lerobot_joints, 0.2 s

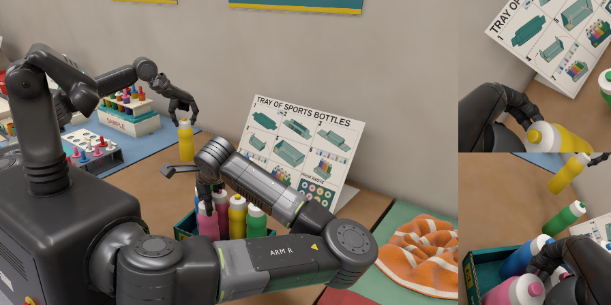R joints 80 38 -64 133 68 -82 40, 361 -33 148, 0 0 -100, 64 77 0, 39, tips 15 18 124, 25 73 126, 5 71 125, -10 43 56, -22 41 51. L joints 106 50 -86 77 97 -66 -5, 609 279 217, 0 0 -100, -85 53 0, 35, tips 15 -20 124, 24 -71 126, 6 -68 126, -10 -41 57, -21 -41 51. Torso joints 242. Base. Camera -174 -550 699, 68 56 -48, 61 -79 -4
{"right_j1.pos": 80.4, "right_j2.pos": 37.5, "right_j3.pos": -64.2, "right_j4.pos": 132.9, "right_j5.pos": 68.1, "right_j6.pos": -81.9, "right_j7.pos": 40.1, "right_grip.pos": 41, "right_thumb_x.pos": 15.2, "right_thumb_y.pos": 17.9, "right_thumb_z.pos": 124.5, "right_index_x.pos": 24.7, "right_index_y.pos": 72.7, "right_index_z.pos": 125.6, "right_middle_x.pos": 5.3, "right_middle_y.pos": 71.2, "right_middle_z.pos": 125.3, "right_ring_x.pos": -10.0, "right_ring_y.pos": 43.0, "right_ring_z.pos": 55.7, "right_little_x.pos": -21.7, "right_little_y.pos": 41.5, "right_little_z.pos": 50.8, "left_j1.pos": 106.0, "left_j2.pos": 50.3, "left_j3.pos": -86.5, "left_j4.pos": 76.7, "left_j5.pos": 97.4, "left_j6.pos": -66.2, "left_j7.pos": -5.1, "left_grip.pos": 36, "left_thumb_x.pos": 15.2, "left_thumb_y.pos": -19.9, "left_thumb_z.pos": 124.2, "left_index_x.pos": 23.8, "left_index_y.pos": -70.6, "left_index_z.pos": 125.7, "left_middle_x.pos": 5.9, "left_middle_y.pos": -68.4, "left_middle_z.pos": 125.6, "left_ring_x.pos": -9.8, "left_ring_y.pos": -41.1, "left_ring_z.pos": 57.0, "left_little_x.pos": -21.5, "left_little_y.pos": -41.1, "left_little_z.pos": 51.4, "t1.pos": 241.9, "forward.pos": 0.0, "left.pos": 0.0, "turn_left.pos": 0.0}

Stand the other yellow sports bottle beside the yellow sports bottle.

{"right_j1.pos": 81.0, "right_j2.pos": 37.2, "right_j3.pos": -63.9, "right_j4.pos": 132.8, "right_j5.pos": 68.6, "right_j6.pos": -82.6, "right_j7.pos": 40.7, "right_grip.pos": 50, "right_thumb_x.pos": 15.2, "right_thumb_y.pos": 12.9, "right_thumb_z.pos": 124.5, "right_index_x.pos": 24.7, "right_index_y.pos": 78.7, "right_index_z.pos": 125.6, "right_middle_x.pos": 5.3, "right_middle_y.pos": 78.2, "right_middle_z.pos": 125.3, "right_ring_x.pos": -10.0, "right_ring_y.pos": 42.0, "right_ring_z.pos": 56.7, "right_little_x.pos": -20.9, "right_little_y.pos": 40.6, "right_little_z.pos": 51.5, "left_j1.pos": 110.5, "left_j2.pos": 47.5, "left_j3.pos": -83.6, "left_j4.pos": 72.2, "left_j5.pos": 99.2, "left_j6.pos": -73.1, "left_j7.pos": -6.7, "left_grip.pos": 20, "left_thumb_x.pos": 17.2, "left_thumb_y.pos": -41.9, "left_thumb_z.pos": 119.2, "left_index_x.pos": 22.9, "left_index_y.pos": -58.6, "left_index_z.pos": 122.7, "left_middle_x.pos": 5.9, "left_middle_y.pos": -59.2, "left_middle_z.pos": 122.3, "left_ring_x.pos": -10.6, "left_ring_y.pos": -41.8, "left_ring_z.pos": 56.4, "left_little_x.pos": -21.0, "left_little_y.pos": -40.9, "left_little_z.pos": 51.5, "t1.pos": 241.9, "forward.pos": -0.1, "left.pos": -0.1, "turn_left.pos": 0.0}
